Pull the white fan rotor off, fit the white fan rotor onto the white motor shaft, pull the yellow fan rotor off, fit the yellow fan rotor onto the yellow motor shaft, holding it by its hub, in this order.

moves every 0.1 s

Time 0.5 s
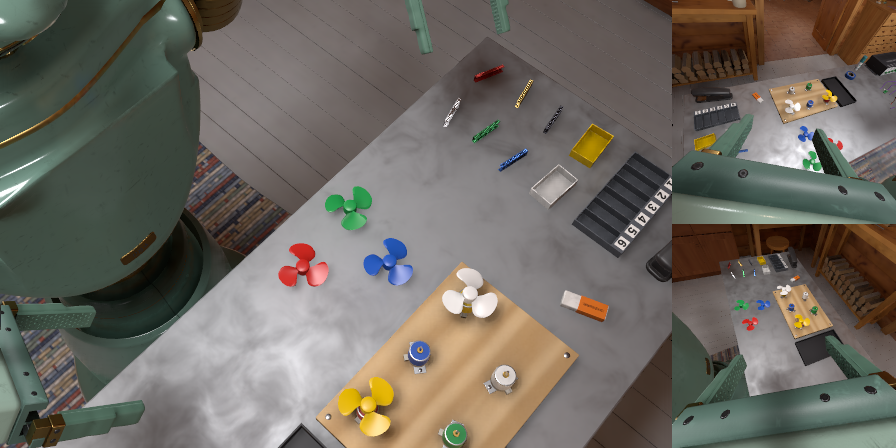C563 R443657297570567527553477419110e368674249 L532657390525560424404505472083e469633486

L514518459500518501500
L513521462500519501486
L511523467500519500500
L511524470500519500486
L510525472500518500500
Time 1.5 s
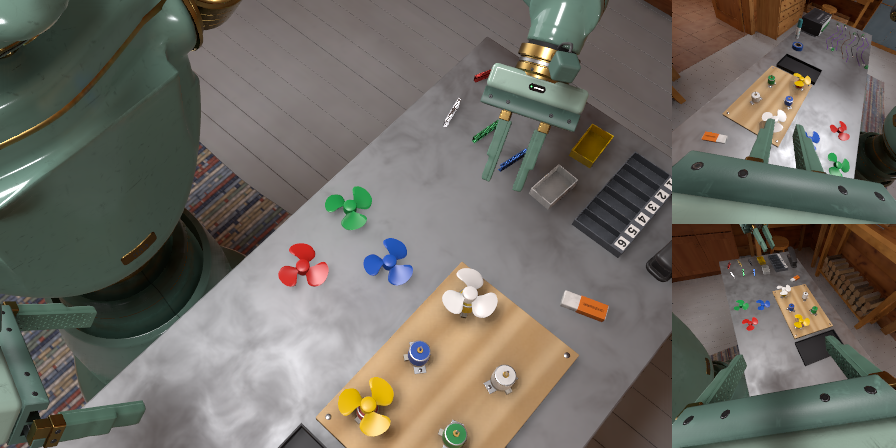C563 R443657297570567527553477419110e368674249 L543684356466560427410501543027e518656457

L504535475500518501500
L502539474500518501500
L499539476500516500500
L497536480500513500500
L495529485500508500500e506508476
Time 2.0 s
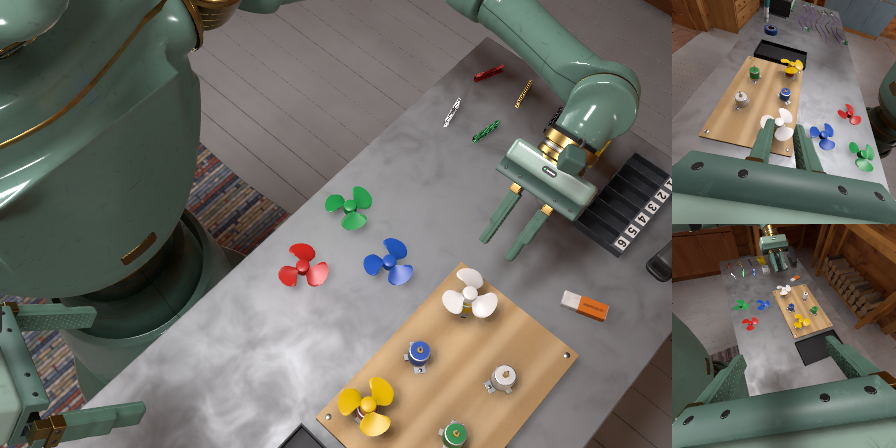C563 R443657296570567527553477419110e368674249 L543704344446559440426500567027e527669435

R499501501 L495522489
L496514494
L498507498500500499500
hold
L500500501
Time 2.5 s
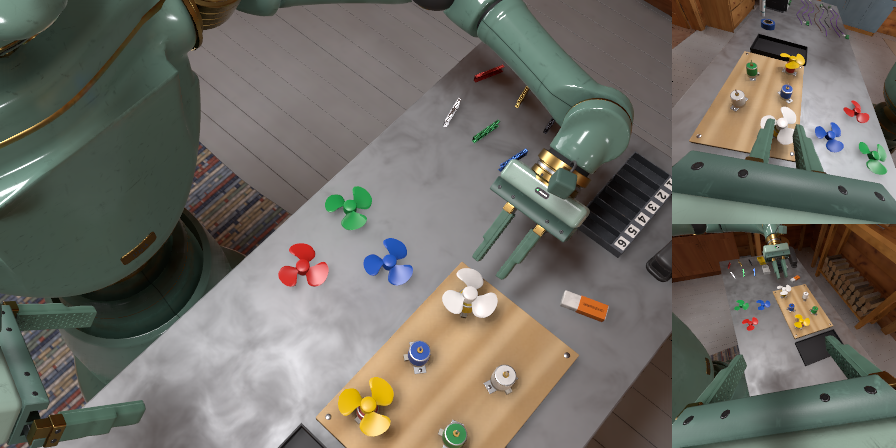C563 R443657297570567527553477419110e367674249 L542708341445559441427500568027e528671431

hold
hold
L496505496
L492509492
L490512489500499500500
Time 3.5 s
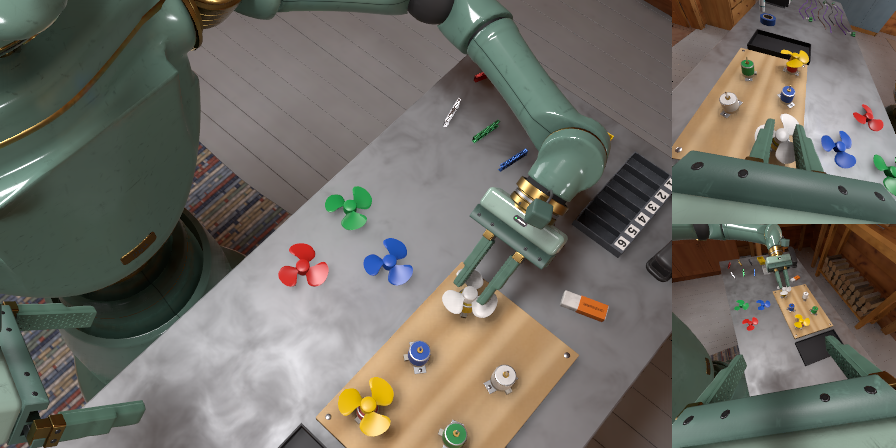C563 R443657297570567527553477419110e367674249 L536715335446559440426500567027e527675429

L499505500
L500504500
hold
hold
hold
L500501500500500501473
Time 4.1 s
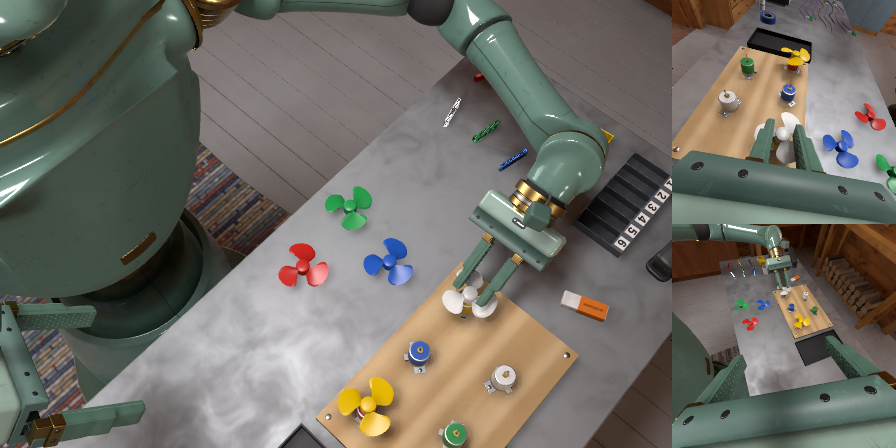C563 R443657297570567527553477419110e367674249 L536717335446559440426500567027e527676428

hold
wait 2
L500500500
L500498500
L500497500
L500495500
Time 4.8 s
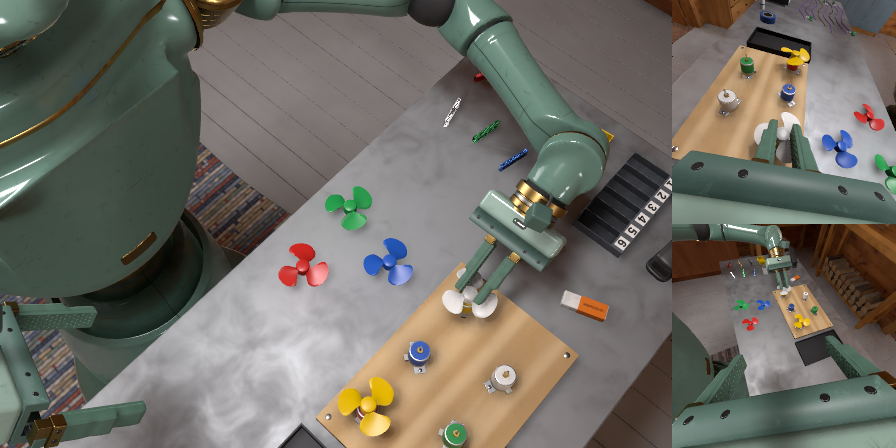C563 R443657297570567527553477419110e367674249 L536717335445559441426499567019e527676428

L500493500
L500491500
L500490500
L500493500
L500494501
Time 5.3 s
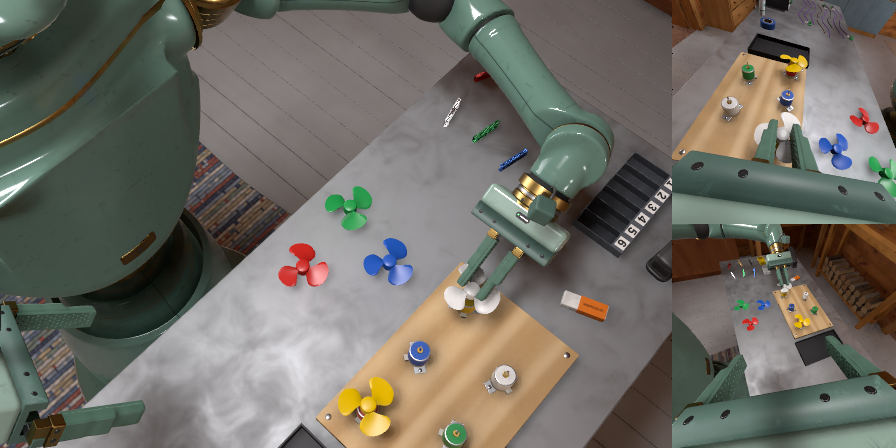C563 R443657297570567527553477419110e367674249 L536712335445559440426500567019e527674429

L500493501
L499494501
L499497500
hold
hold
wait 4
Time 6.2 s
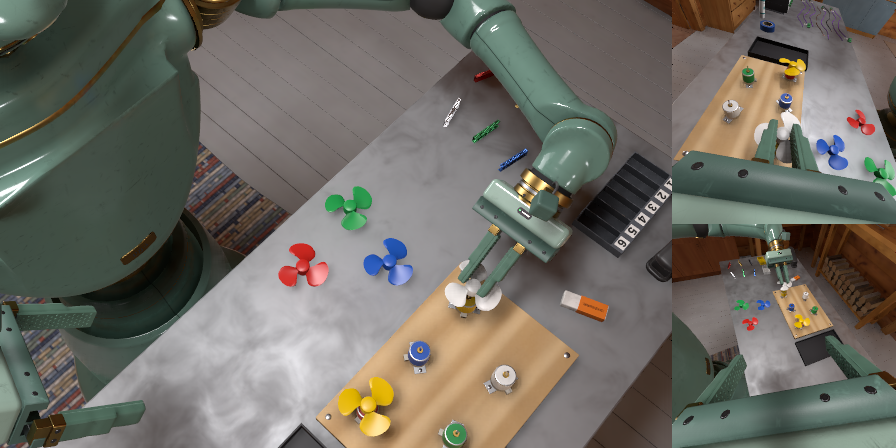C563 R443657297570567527553477419110e367674249 L536710335445559440426499567019e527673429

hold
L502499493500495499500
L505496485500491499500
R499501500 L507496481500487500500
L508496479500484500500
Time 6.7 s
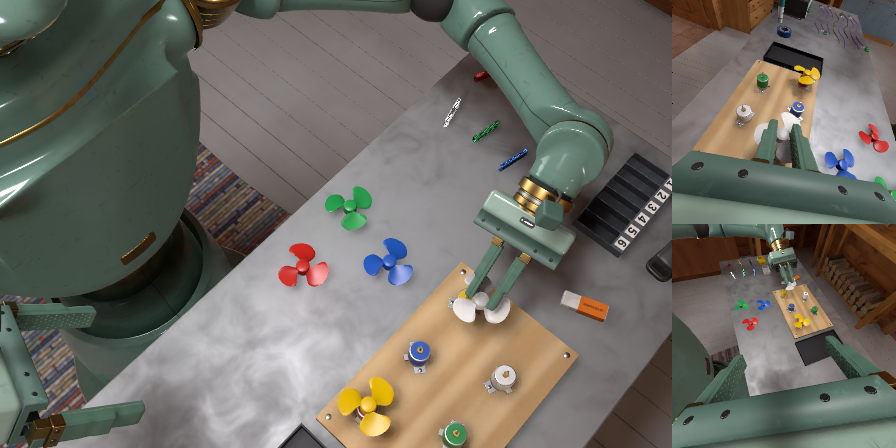C563 R443657296570567527553477419110e367674249 L538708329455559433417499556019e527674428

L508498478500482499500
L508499479500482499500
L508500480500482499500
L508501480500482499500
L508503480499482500500
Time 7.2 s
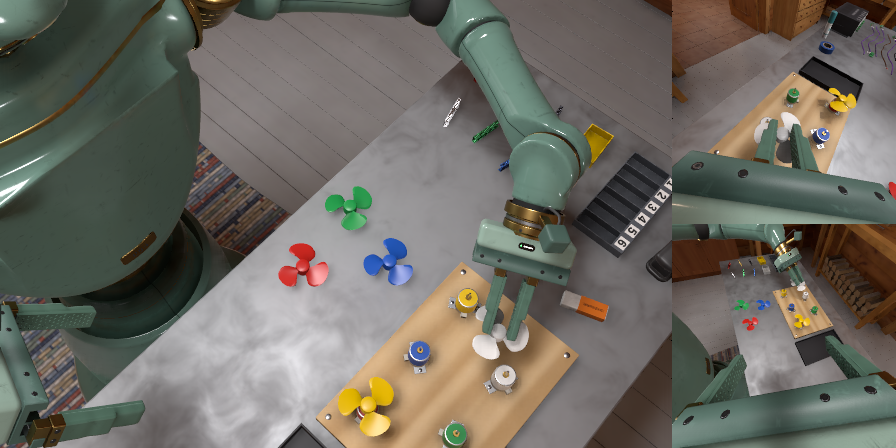C563 R443657297570567527553477419110e367674249 L543708318479560423404500527019e527675428

L508504480499483500500
L508506481500485499500
L506506484500488499500
L504509488500492499500
L503509492500495500500
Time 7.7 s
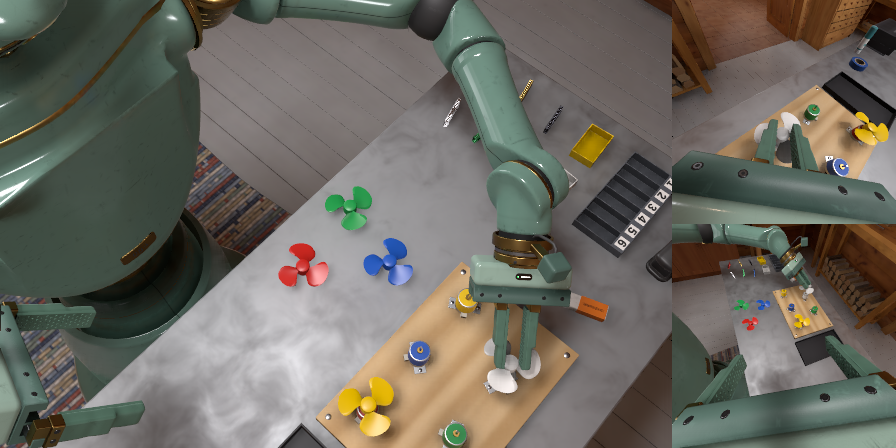C563 R442657297570567527553477419110e367674249 L546710310495559420400501507019e527677423

L502507496500497500500
hold
hold
hold
L499502501
L499504501
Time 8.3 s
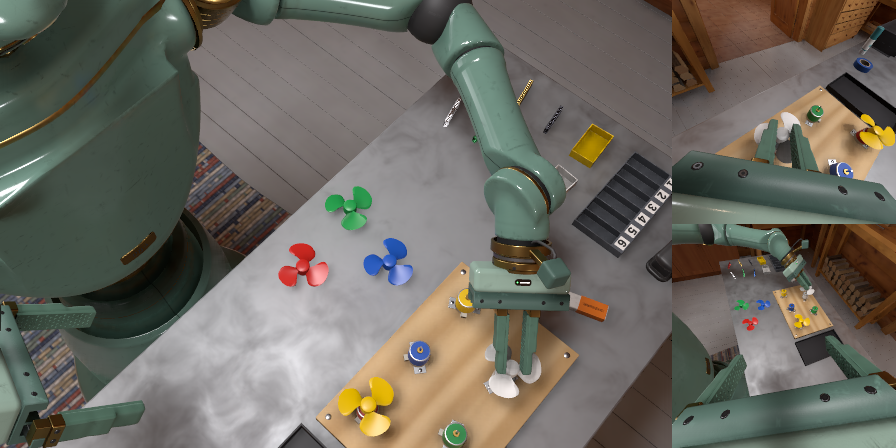C563 R443657297570567527553477419110e367674249 L546712308497559420400500504019e527678422

L500505501499499500500
L500504500
L500503500
hold
L500502501
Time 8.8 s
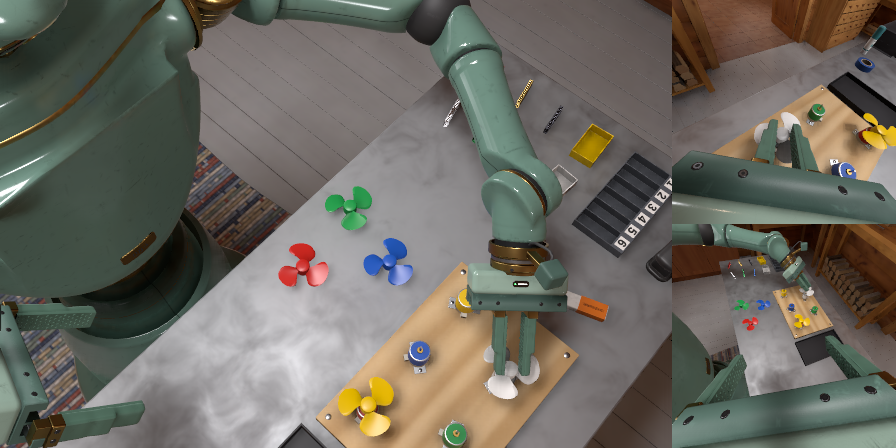C563 R443657297570567527553477419110e367674249 L546714309498559419400500503019e527679422

L500502501
L500503500
L500505500
L500505501
L500506501
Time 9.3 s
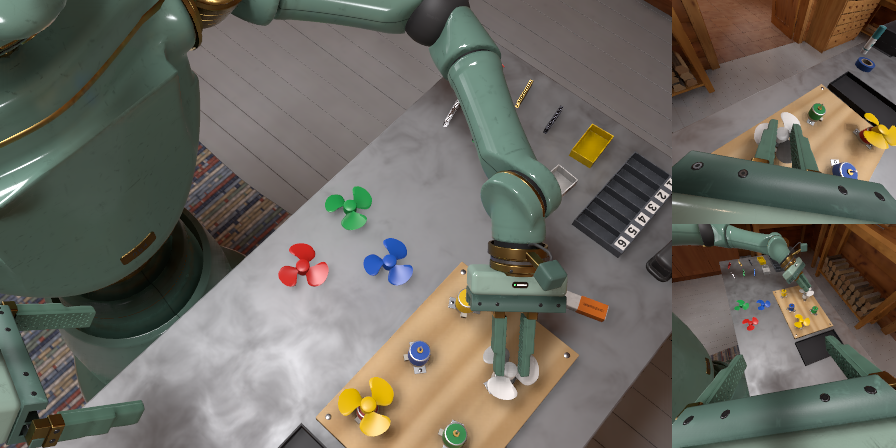C563 R442657297570567527553477419110e367674249 L546714308498558419400501503019e527679422

L500505501501500500500
L500505501
hold
hold
L500506501
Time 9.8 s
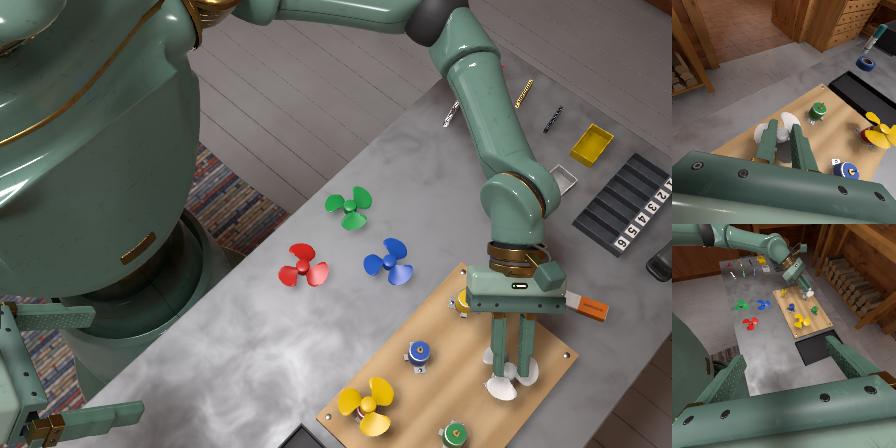C563 R442657297570567527553477419110e367674249 L546715308498558419400501503019e527679422

L500509501
L500511501
L500513501
L500513501
L500513501
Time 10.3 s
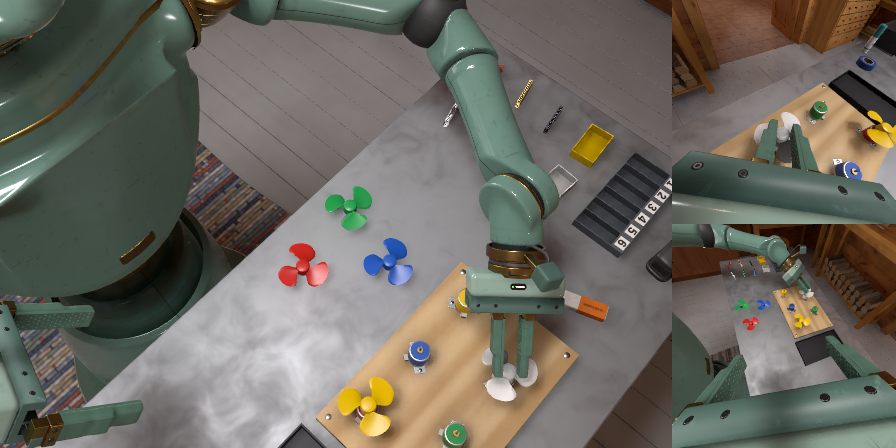C563 R442657297570567527553477419110e367675249 L546717309498558418400501503019e526681422

L500507501
L500504501
hold
hold
hold
L500501500
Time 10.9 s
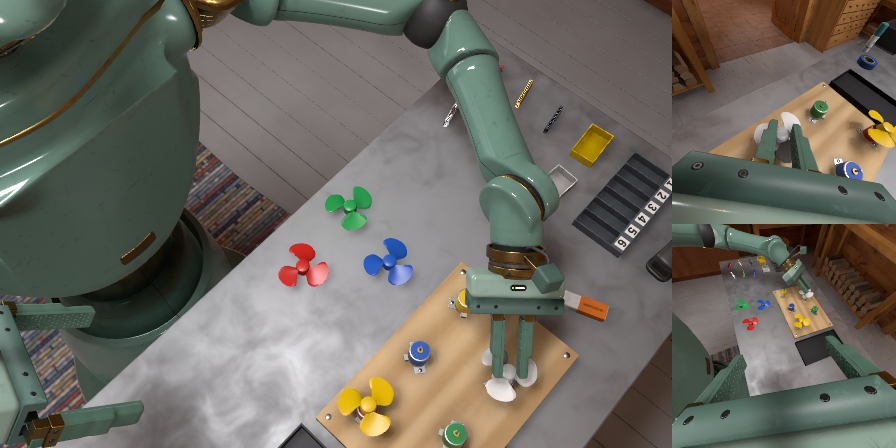C563 R442657297570567527553477419110e367674249 L546717308498558419400501503019e526680422

L500499500
hold
hold
hold
hold
L500500500500500500510
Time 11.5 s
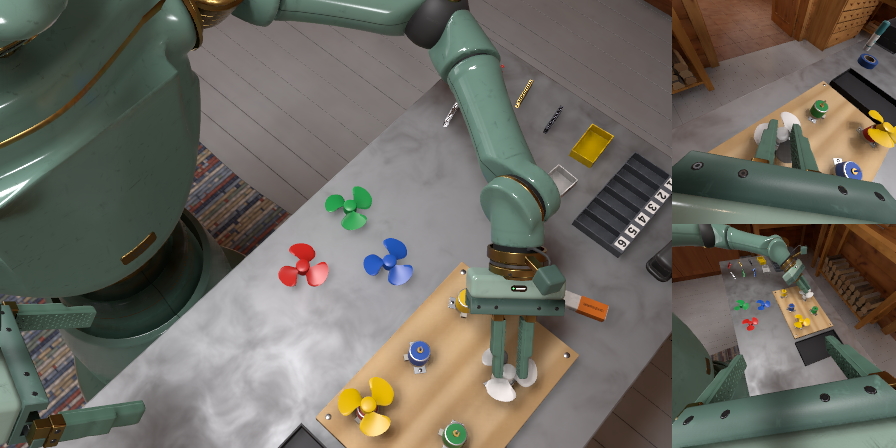C563 R443657297570567527553477419110e367674249 L546717308498559420400500503019e527680422

L500501500500500500508
hold
L499502501
hold
hold
hold
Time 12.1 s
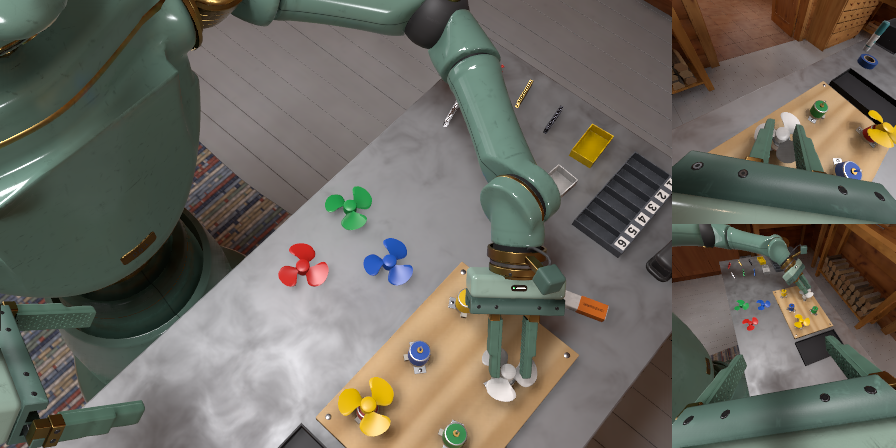C563 R442657297570567527553477419110e367674249 L546716308498559420400500503027e527680422

L496490500
L489479501500501500500
L476473501500505499500
L464474500500509500500
L455480499501513500500
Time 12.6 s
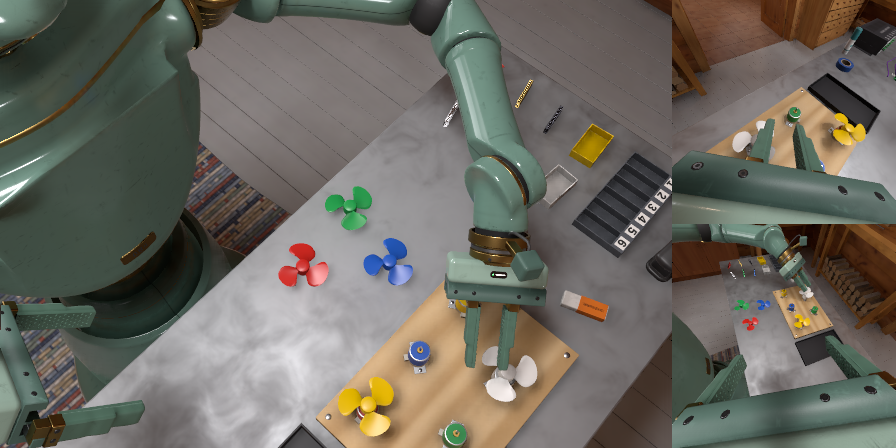C563 R442657297570567527553477419110e367674249 L535705308491559420401501512027e528676424

L450487499501515500500e504491498
L447495499501516500500
L449500498501516501500
L455506496500513501500
L464512495500510500500
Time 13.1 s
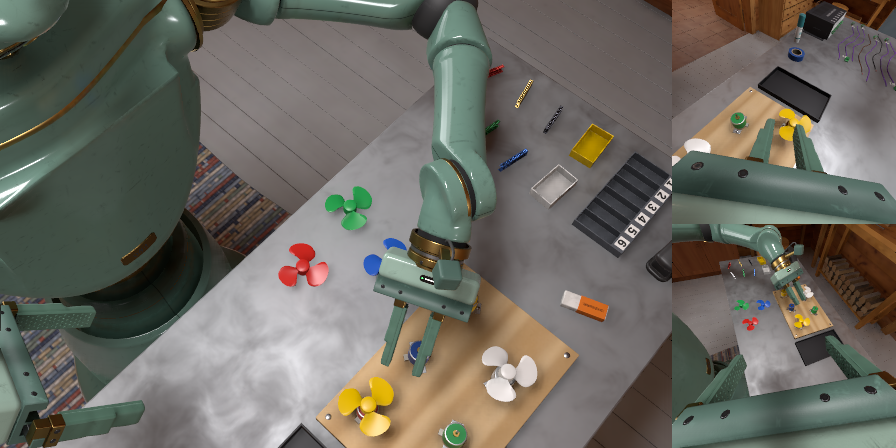C563 R442657297570567527553477419110e368675249 L510704307471560426407500536027e529675421

L476515496500506500500
L486514496
L494509498
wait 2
L500501500
L499502499
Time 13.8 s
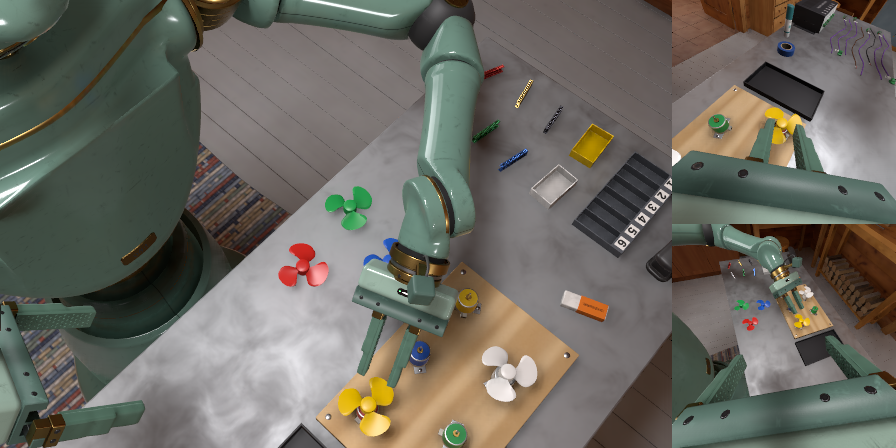C563 R442657297570567527553477419110e368675249 L505708306469560427408500540027e528678418

L498505495
L496509491
L495511488
L494511487500499501500
L495511489
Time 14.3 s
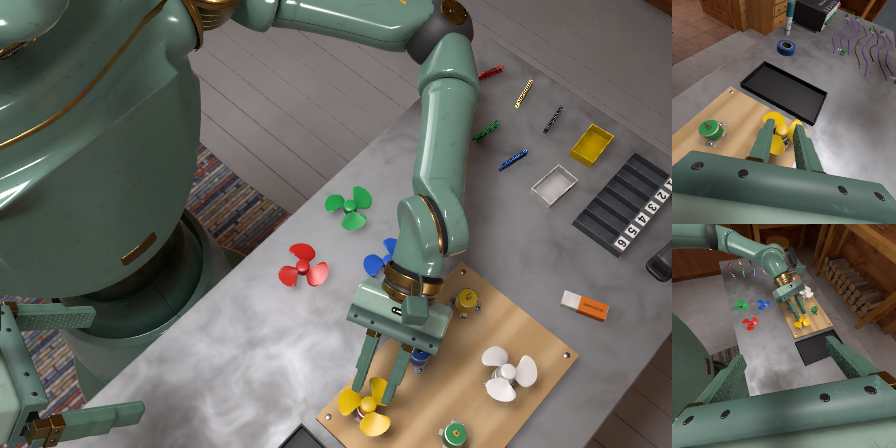C563 R442657297570567527553477419110e368675249 L503712302468560427408500540027e527681413

L496510492
L498509496
L499507498
L499505500
L499504500
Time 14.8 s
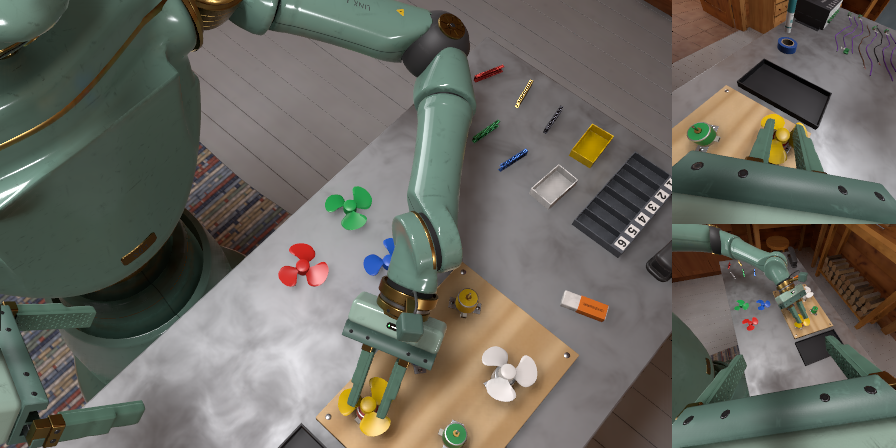C563 R442657297570567527553477419110e368675249 L502716298469560427408499539027e526683411

hold
hold
L500502501
L500502501500500500473
hold
hold
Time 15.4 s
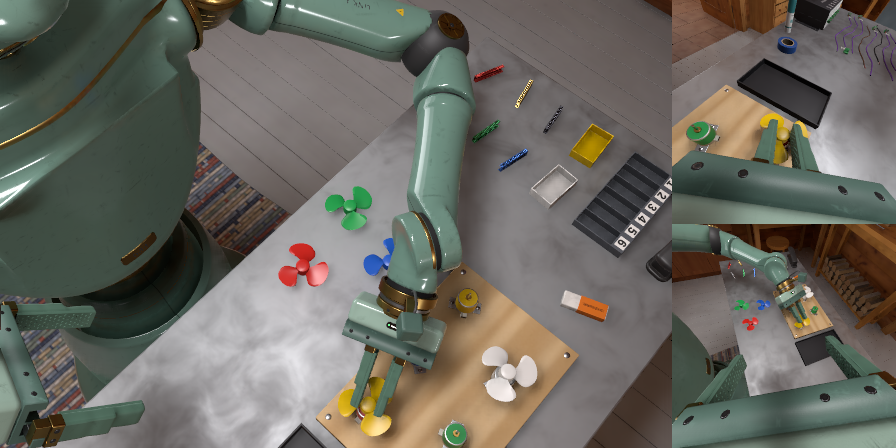C563 R442657297570567527553477419110e368675249 L502716299469560426408499539019e526684411

hold
L500501501
L500500501
L500498501
L500497500
L500495500
L500492501
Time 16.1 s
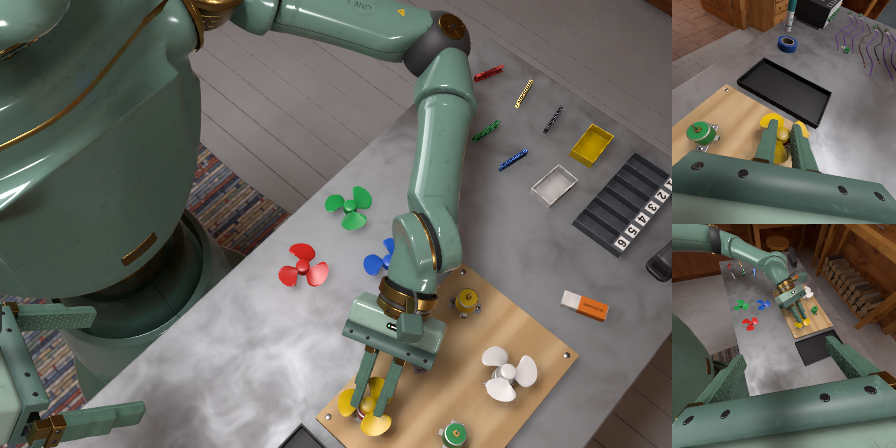C563 R443657296570567527553477419110e368675249 L502716299468561427408499539019e526683411

L500490501
L500490501
L500493501
L500493500
L499493500
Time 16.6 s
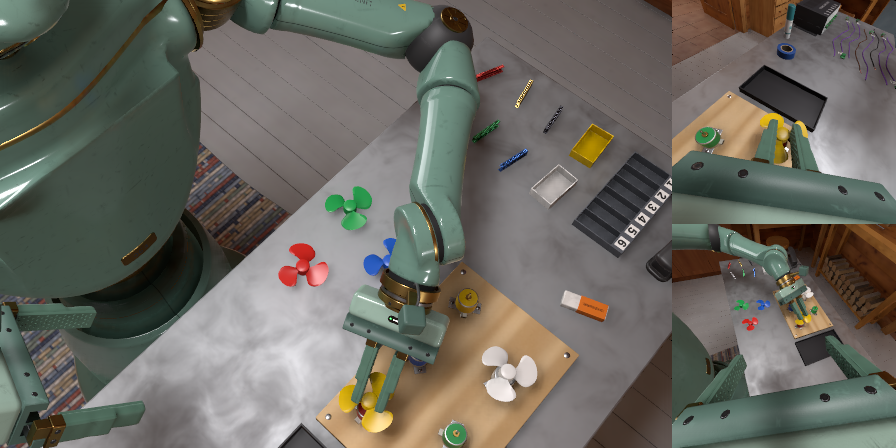C563 R443657296570567527553477419110e368675249 L502711299469560426408499539019e527681411

L499496500
hold
hold
hold
L509497510501496500500
L519493521501493500500
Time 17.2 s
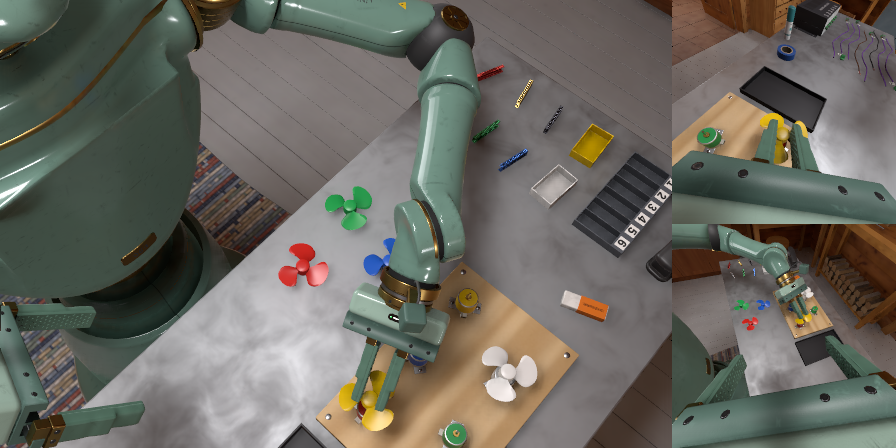C563 R442657296570567527553477419110e368675249 L502710299469560426408499539019e528680413

L529491531502488499500
L535493536503484499500
L536495538503482500500
L536499538504482500500
L537502538504481499500
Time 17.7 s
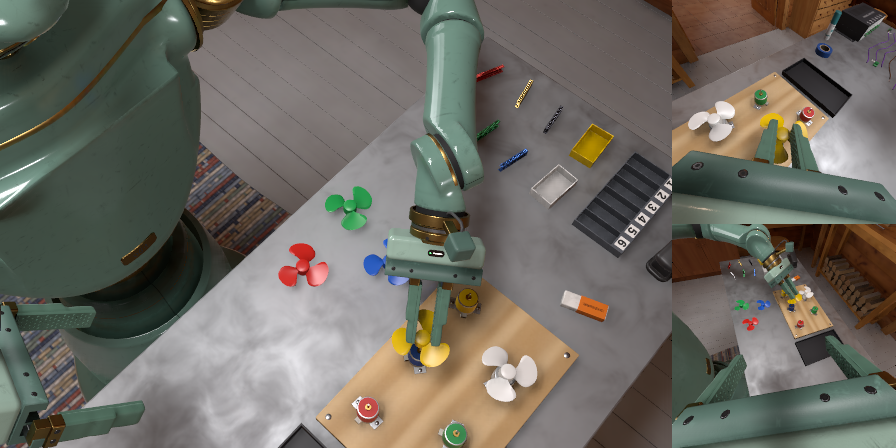C563 R442657297570567527553477419110e368675249 L521706318491564424401499510019e527673432

L537505538504482499500
L532507533503486499500
L525510526502490500500
L517512518501493500500
L511511511
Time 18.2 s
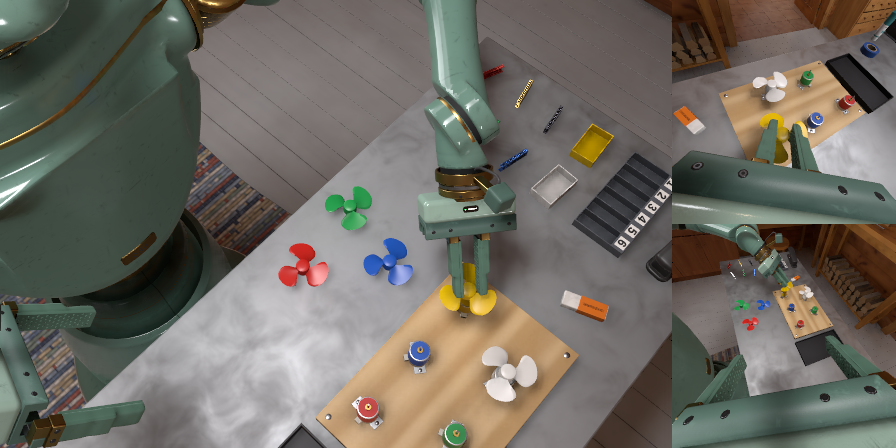C563 R443657297570567527553477419110e368675249 L536710333509568427401500487019e523668445

L505507506
hold
hold
hold
L500502499497498499500
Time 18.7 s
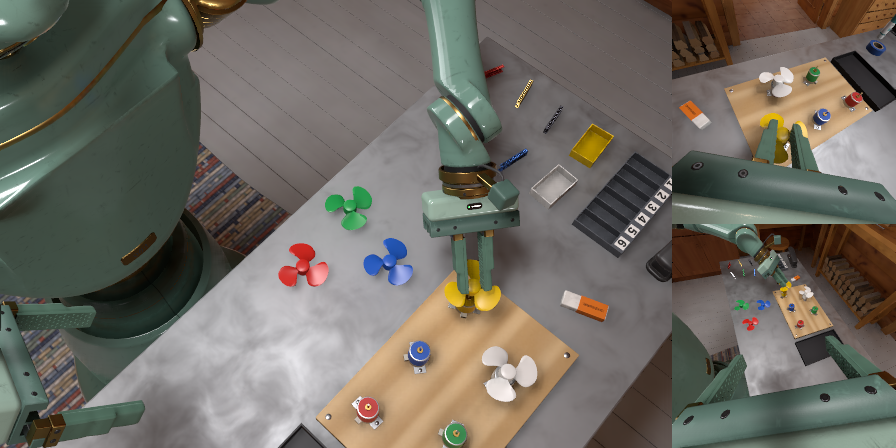C563 R443657297570567527553477419110e368675249 L537711335510568427401500486019e522668447

L499504498494497499500
L499505499
L500504500
L500504500
L499504500
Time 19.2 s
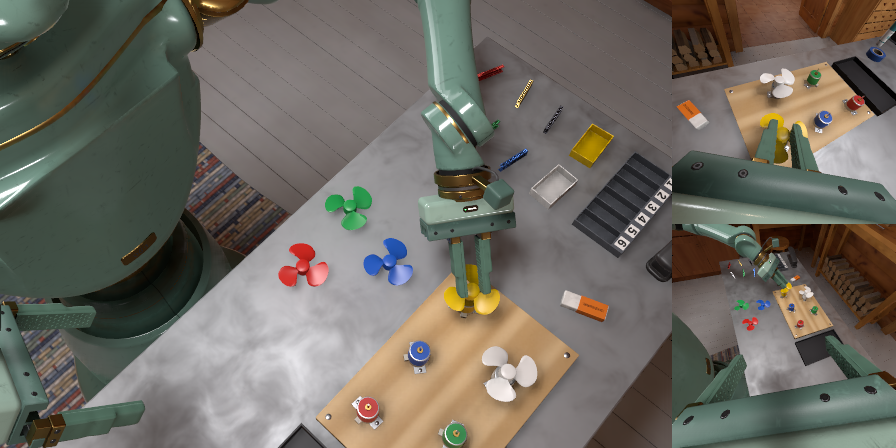C563 R443657297570567527553477419110e368675249 L537713334512564424401500484019e522669447

L500503501
L500502501
L500502500
L499503500
L500503500
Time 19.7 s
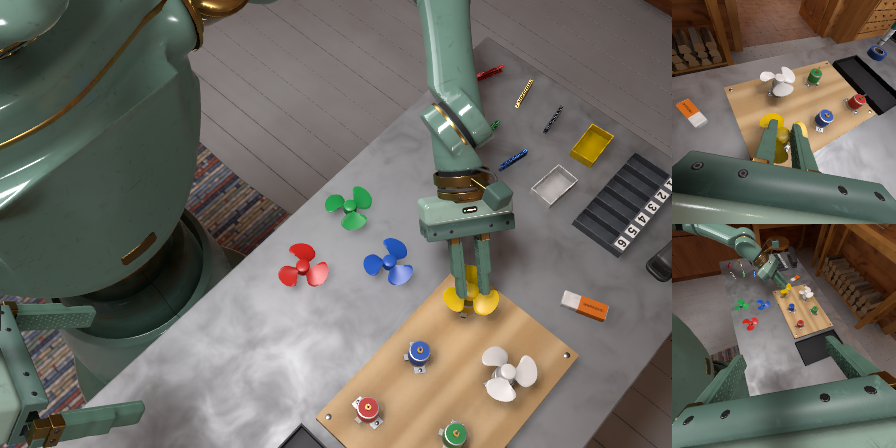C563 R442657297570567527553477419110e368675249 L537714334513564424401500483019e522670447

L500504500
L500505500
L500506500
L500505500500500500500
hold
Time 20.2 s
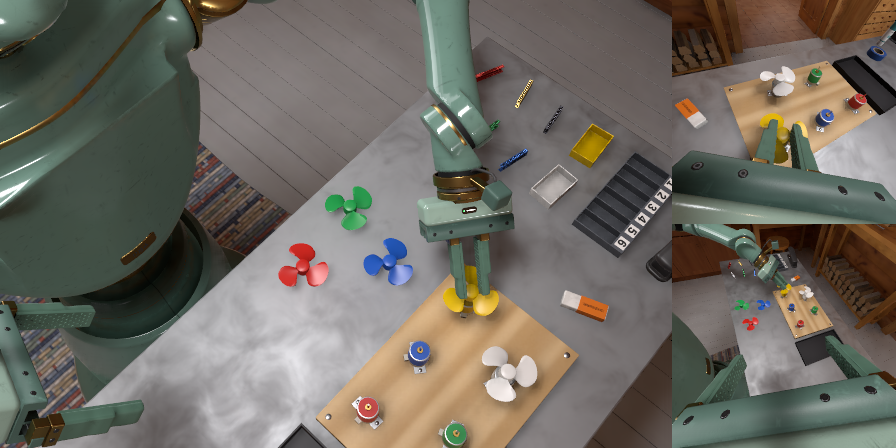C563 R442657297570567527553477419110e368675249 L537714335513563423401500484019e521670448

hold
L500507500e501497499
L500509500
hold
hold
hold
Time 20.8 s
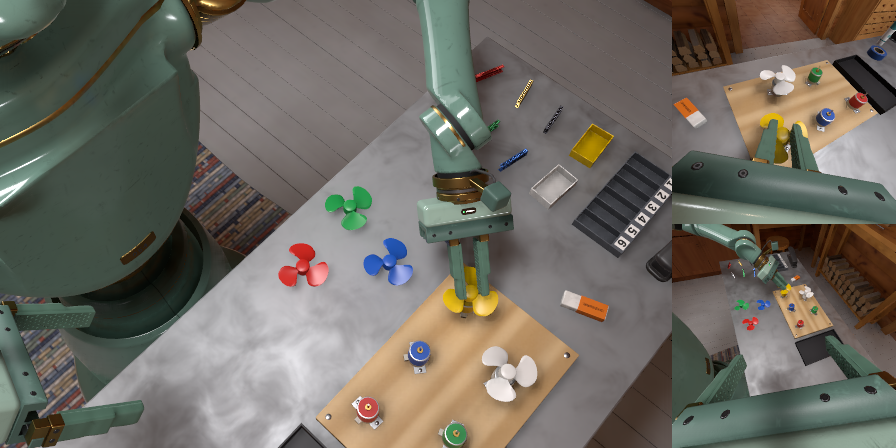C563 R442657297570567527553477419110e367675249 L537715335513563423401500484019e521669448

hold
L500507500
L500508500
L500510500
L500512500
L500513500
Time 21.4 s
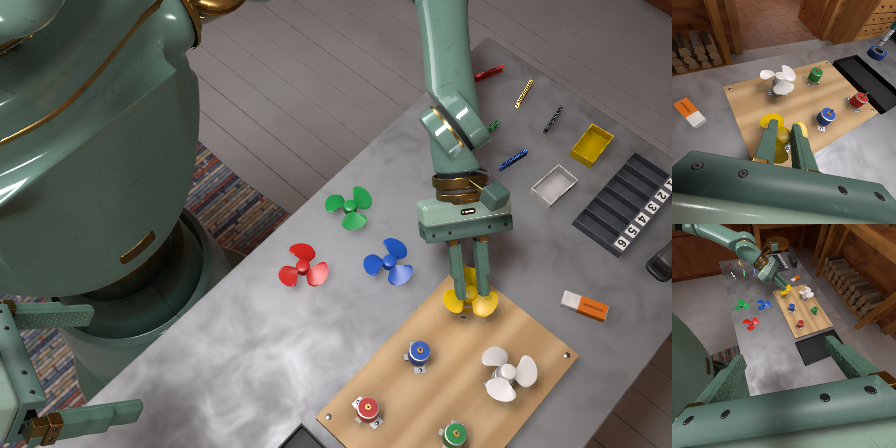C563 R442657297570566527553477419110e367674249 L537716335513562423401500484019e521670448

L500513500
L500507500
L500504500
hold
hold
hold
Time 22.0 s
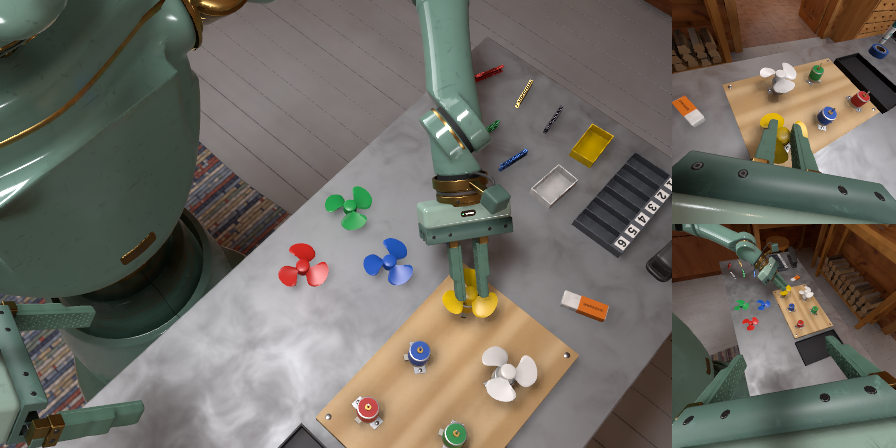C563 R442657297570567527553477419110e367674249 L537717335513563424401500484019e521670447

L499501500
L499499500
hold
hold
hold
L500500500500500500510
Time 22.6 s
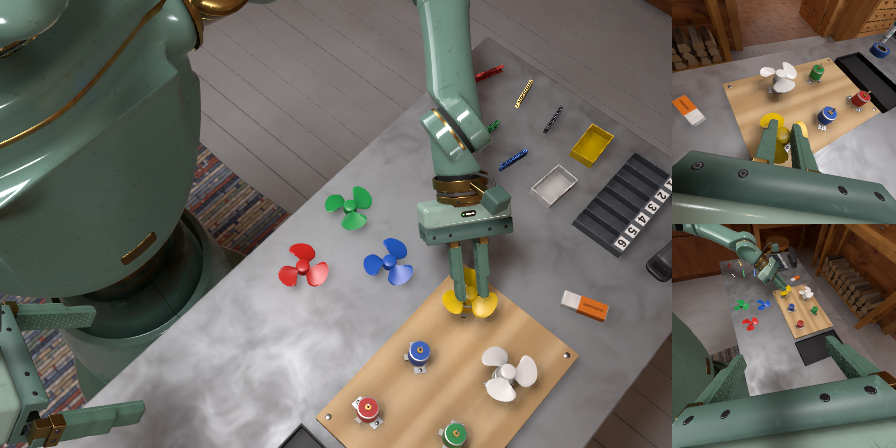C563 R443657297570567527553477419110e367674249 L537717335513564424401500483019e522670447

L500500500500500500508
hold
hold
hold
hold
L499494501
